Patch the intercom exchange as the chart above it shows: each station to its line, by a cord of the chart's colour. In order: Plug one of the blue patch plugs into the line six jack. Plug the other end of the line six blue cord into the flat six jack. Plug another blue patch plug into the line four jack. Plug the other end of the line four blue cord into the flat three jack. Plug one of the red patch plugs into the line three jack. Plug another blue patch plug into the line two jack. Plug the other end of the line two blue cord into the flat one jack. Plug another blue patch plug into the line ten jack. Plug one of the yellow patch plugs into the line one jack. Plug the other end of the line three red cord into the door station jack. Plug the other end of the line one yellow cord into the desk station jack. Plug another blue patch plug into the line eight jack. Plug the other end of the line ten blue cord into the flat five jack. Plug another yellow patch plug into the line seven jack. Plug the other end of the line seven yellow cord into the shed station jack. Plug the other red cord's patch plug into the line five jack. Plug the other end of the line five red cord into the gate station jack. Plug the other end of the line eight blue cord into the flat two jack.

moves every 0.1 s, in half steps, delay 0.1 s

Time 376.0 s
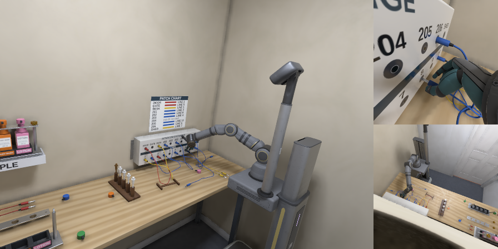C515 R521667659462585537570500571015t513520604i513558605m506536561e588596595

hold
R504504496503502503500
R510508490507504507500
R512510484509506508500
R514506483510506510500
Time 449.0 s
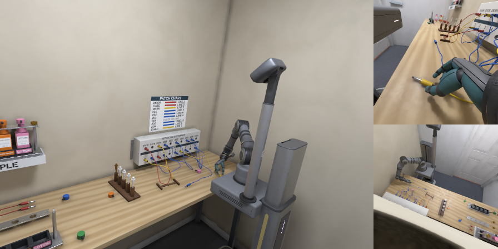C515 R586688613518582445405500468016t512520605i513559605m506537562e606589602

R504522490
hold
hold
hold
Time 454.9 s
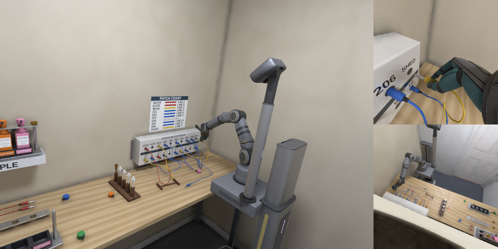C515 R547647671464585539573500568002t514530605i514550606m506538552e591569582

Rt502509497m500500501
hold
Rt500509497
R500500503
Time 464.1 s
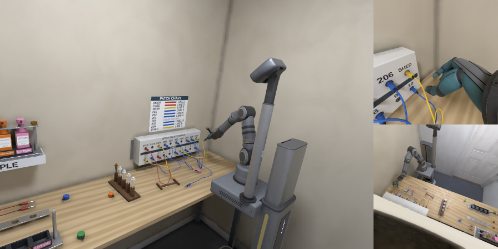C515 R557640662442571540549492587015t513520605i512559605m505536562e601559568

R544496448525466494500
R534498458520474499500
R526498467511482502500
R515500478506488503500
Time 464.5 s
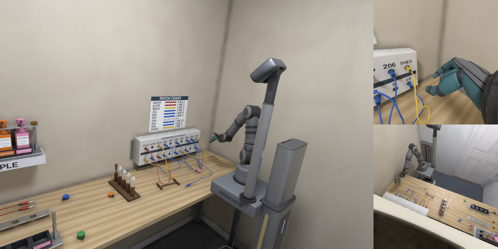C515 R565639653439569539532476592015t513520605i512559605m505536562e606556563

hold
hold
hold
hold
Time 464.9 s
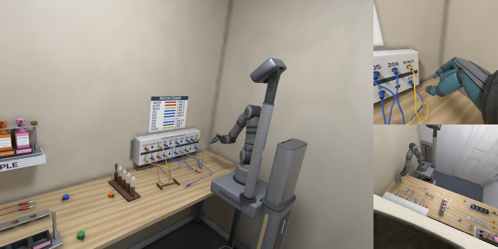C515 R567639651436567537527474593015t513520605i512559605m505536562e607556562

hold
B500501500
B500504500
B500509500
B500514500
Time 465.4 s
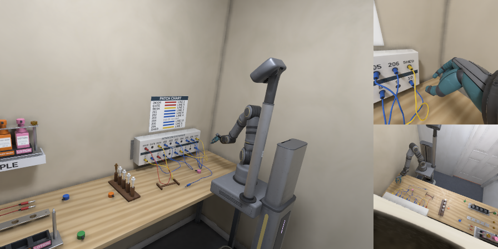C515 R567639650436567537527474593015t513520605i512559605m505536562e607556561

B500519500
B500523500
B500528500
B500532500
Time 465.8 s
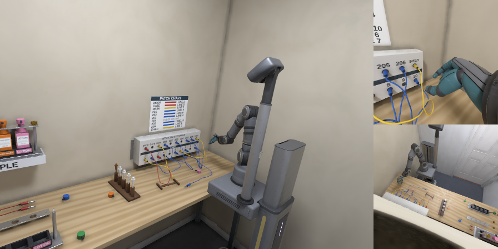C515 R561639645436567537527474593015t513520605i512559605m505536562e602556556

B499537500
B499541500
B500545500
B500549500
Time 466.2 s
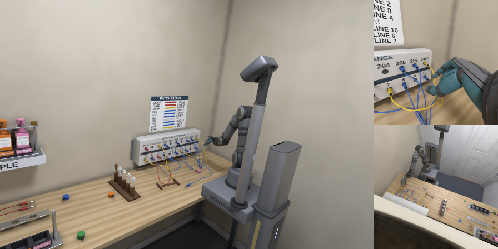C515 R551639635436567537527474593015t513520605i512559605m505536562e591556546

B500553500
B499556500
B500560500
B500563499
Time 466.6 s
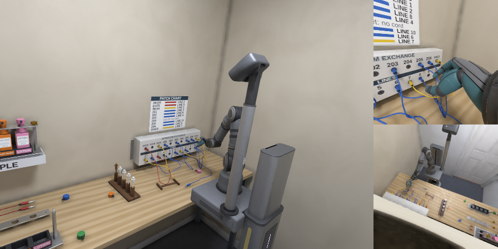C515 R535639620436567537527474593015t513520605i512559605m505536562e575556531

B500566499
B499568500
B499570500
B499572500
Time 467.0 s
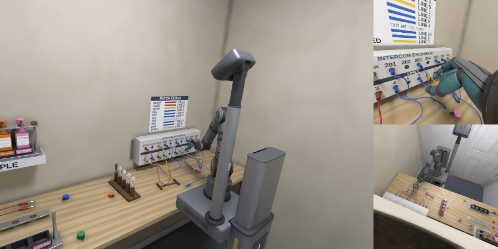C515 R515639602436568537527474593015t513520605i512559605m505536562e555556513

B500574500
B500576500
B499577500
B499578500
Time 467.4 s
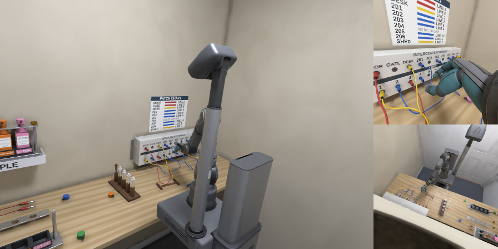C515 R493639581436567537527474593015t513520605i512559605m505536562e533556492

B499578500
B500579500
B500579500
B500578500
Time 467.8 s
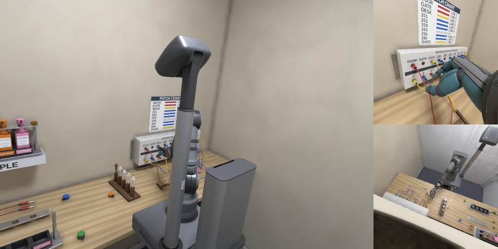C515 R469639558436567537527474593015t513520605i512559605m505536562e509556469

B499577499
B499577499
B499576500
B500575500
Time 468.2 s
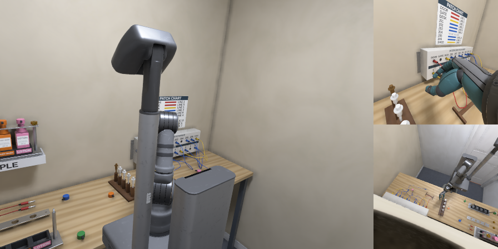C515 R446639536436567538528474593015t513520605i512559605m505536562e486556447

B500572500
B500570500
B499568500
B499566500
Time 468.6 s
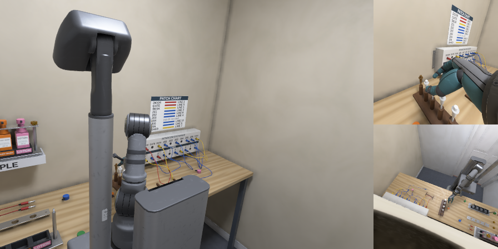C515 R423639515437568538527474593015t513520605i512559605m505536562e463556426

B499563500
B500560500
B500556500
B500552500
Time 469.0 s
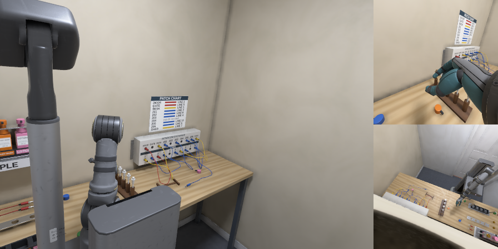C515 R404639497437567538527474593015t513520605i512559605m505536562e444556408

B500549500
B500545500
B500541500
B499537500
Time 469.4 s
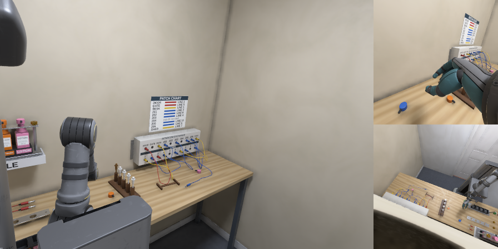C515 R388639483437568538527474593015t513520605i512559605m505536562e429556394

B499533500
B500528500
B500523499
B500518499
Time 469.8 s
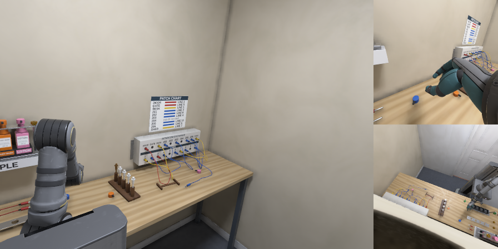C515 R378639473437567538527474593015t513520605i512559605m505536562e419556384

B500514500
B500509501
B500505500
hold
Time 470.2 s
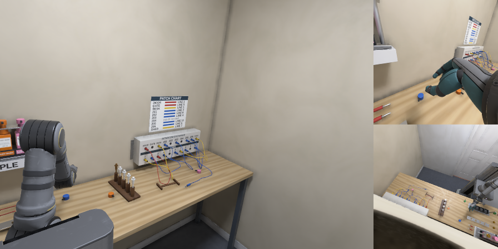C515 R374639469437568538527474593015t513520605i512559605m505536562e414556380

hold
hold
R483506506501492501500
R464512513502484504500
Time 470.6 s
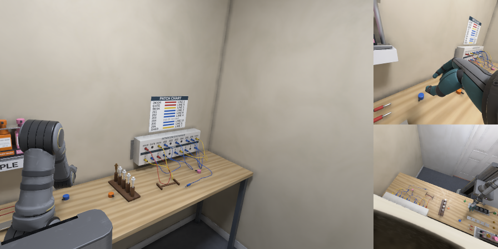C515 R374639469437568538528474593015t513520605i512559605m505536562e414556380

R438524522503470508500
R420532530503458514500
R411544534499446518500
R408552534496438521500
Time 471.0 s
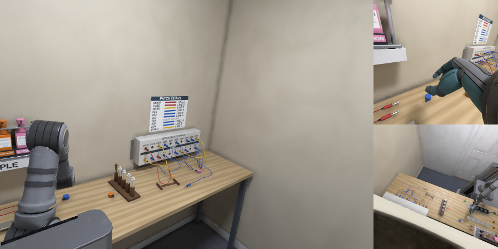C515 R366642471430565530517474595015t513520605i512559605m505536562e414559388

R409560533491432516500
R413566531488430508500
R420572530486432492500
R425576528486436476500
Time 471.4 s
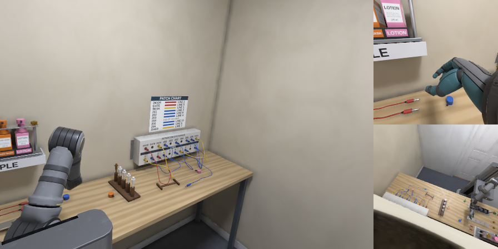C515 R351650475419558502486477596015t513520605i512559605m505536562e417570406

R429582526492444459500
R430584522498454446500
R433588516505464442500
R434586509508472445500
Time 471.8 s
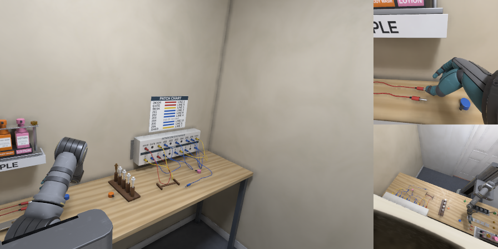C515 R340662479433569474453488588015t513520605i512559605m505536562e411583417

R442582501508480456500
R453574495507486469500
R467560491
R478544491
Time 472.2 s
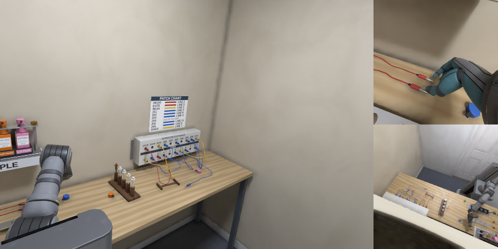C515 R332676479457585469440499580015t513520605i512559605m505536562e397591418

R487526493
R493512496
hold
hold
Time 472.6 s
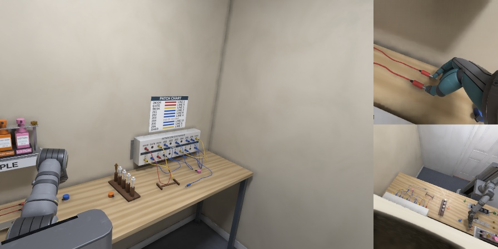C515 R329682478460587469439500579015t513520605i512559605m505536562e394594419

hold
hold
R491510492
R481520485
R469532477
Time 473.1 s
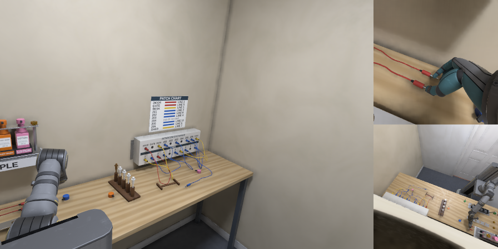C515 R328683477460587469439500579015t513520605i512559605m505536562e394594419

R467538474
R468538476
R477536481
R485530489
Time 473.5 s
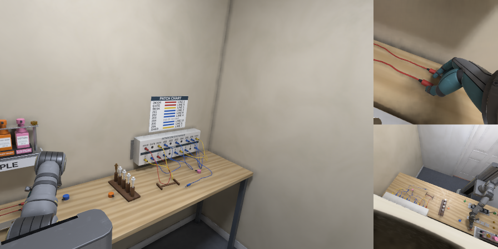C515 R323688474460587469439500579015t513520605i512559605m505536562e392597419

R493524493
hold
R499506499
hold
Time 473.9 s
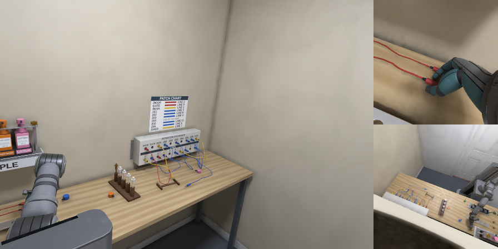C515 R322691473460587469439500579015t513520605i513559605m505536562e392600420

hold
R497500500500486500500
R496496502500470500500
R494500503500458500500
R496504504500454500500
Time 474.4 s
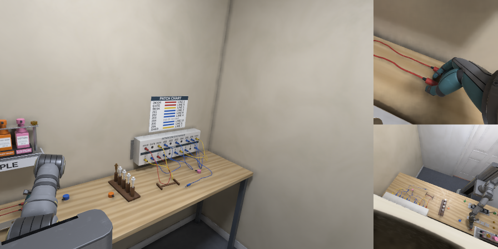C515 R321691473462586467435500576015t513520605i513559605m505536562e391601420

R500506503500464500500
hold
R501504499
hold
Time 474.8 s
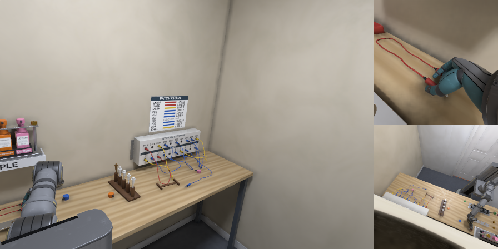C515 R321691473469586460421500561015t514520605i513559605m505536562e389608421

Rt498499500
hold
Rt498502500i500497500
Rt499505500i500495500
hold
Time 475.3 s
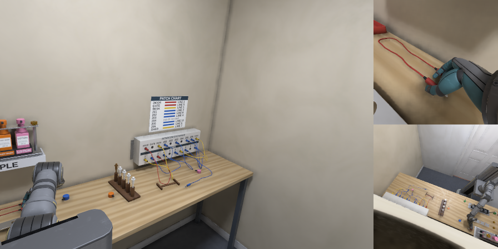C515 R321691473470587460420499560014t514521605i513558605m505536562e388609421

Rt499506500i500494500
Rt499505500i501494500
Rt499505500i501493500
Rt499506500i501493500
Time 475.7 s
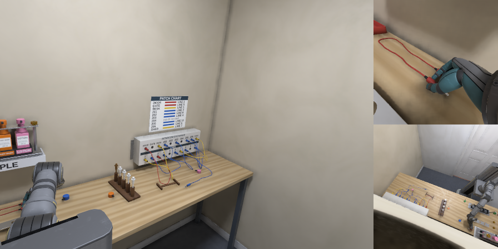C515 R321691473470587460420499560006t514526605i513553606m505536562e388609421

Rt499502499i500497499
Rt500508497i501492497m500500499
Rt500514495i502486495m500500497
Rt500518493i502484493
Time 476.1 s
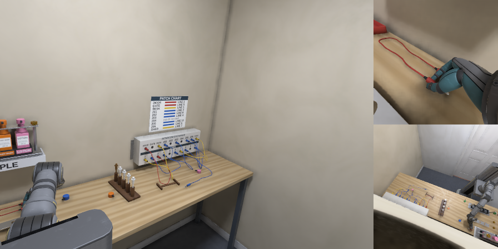C515 R321691473470587460420500560003t514527605i514550606m505536562e388609421

Rm500500497
Ri503484494m500500497
hold
Rm500500497
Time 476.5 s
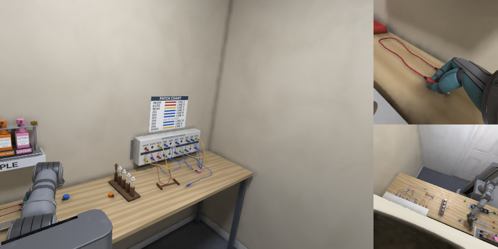C515 R321691473470586460420500560002t514529604i513549605m505537558e388609421

R500504500
hold
R500500500m500500498
R501484499e510484501
R506462500
